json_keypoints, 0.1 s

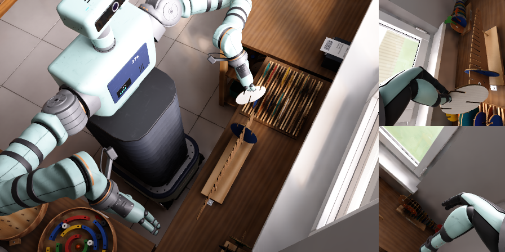R 430 -332 1279, 0 0 -100, 100 0 0, 81, tips 13 -10 103, 18 89 104, 3 90 105. L 407 227 1028, 20 25 -95, -84 55 -3, 0, tips 13 -32 105, 14 -44 106, 5 -37 58. Base. Camera 649 -350 2091, -28 30 -91, 81 58 -7
{"right": {"points": [430.1, -332.0, 1399.1, 380.0, -332.2, 1279.1, 480.6, -332.2, 1279.2], "thumb": [12.6, -10.3, 103.3], "index": [17.8, 89.0, 104.3], "middle": [3.4, 89.6, 105.3]}, "left": {"points": [383.5, 197.3, 1141.4, 398.9, 232.2, 1027.2, 415.7, 221.2, 1027.9], "thumb": [13.0, -31.9, 105.2], "index": [14.3, -44.3, 105.9], "middle": [5.3, -36.7, 58.1]}, "base": [0.0, 0.0, 0.000]}

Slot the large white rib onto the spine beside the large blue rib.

{"right": {"points": [430.1, -331.9, 1399.0, 379.9, -332.2, 1279.0, 480.5, -332.2, 1279.1]}, "left": {"points": [383.5, 184.8, 1150.5, 405.1, 215.8, 1036.2, 419.9, 202.4, 1037.1], "thumb": [14.3, -37.7, 103.7], "index": [14.4, -39.8, 104.4], "middle": [5.3, -36.7, 58.4]}, "base": [0.2, -0.1, 0.000]}
